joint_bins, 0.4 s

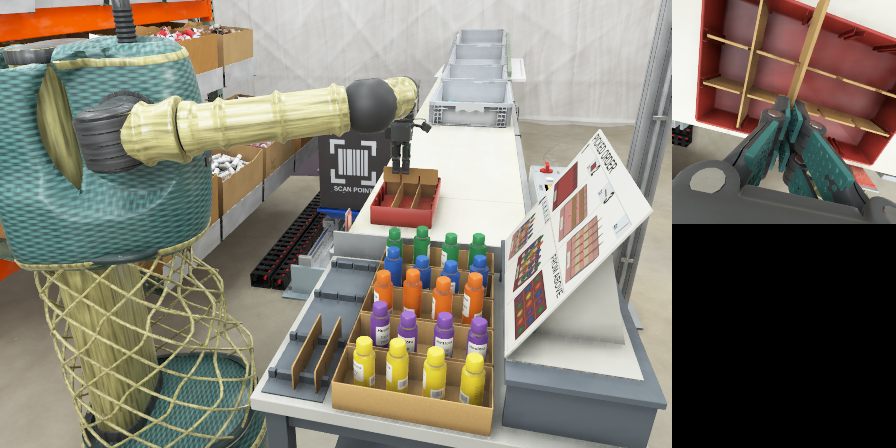R joints 96 0 82 80 -83 -83 94, 715 272 120, 0 0 -100, -26 -96 0, 2. Torso joints 570. Base. Camera 522 -1269 631, -1 91 -41, 100 0 -2

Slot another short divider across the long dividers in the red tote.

126 128 124 129 127 132 129 0 128 128 128 128
